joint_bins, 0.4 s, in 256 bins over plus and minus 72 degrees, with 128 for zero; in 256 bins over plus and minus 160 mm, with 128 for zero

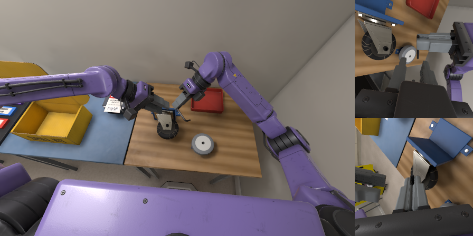R joints 52 21 131 95 54 111 -16, 446 36 182, -29 60 -75, 56 -52 -64, 5. L joints 128 65 48 132 -48 -40 67, 404 86 220, 12 -69 -71, 13 -70 71, 30. Torso joints 820. Base. Head 5 60. Camera 116 6 659, 49 4 -87, 9 -100 0

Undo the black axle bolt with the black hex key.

127 132 126 135 133 112 167 0 128 128 128 128 128 128 128 81 127 128 128 128 128 128
